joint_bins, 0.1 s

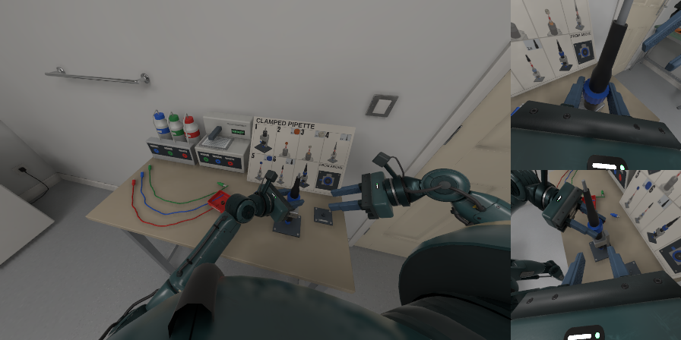R joints -49 58 43 131 -81 56 -43, 339 -308 219, 49 59 -64, 78 -63 1, 42. L joints 23 -6 -49 90 41 -47 152, 414 -230 161, 26 -88 -39, -96 -28 -1, 40. Torso joints 485. Base. Camera 110 -21 599, 71 -18 -68, -25 -97 0

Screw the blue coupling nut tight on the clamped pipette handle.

128 128 128 128 128 128 128 98 128 128 128 127 129 129 127 3 128 128 128 128
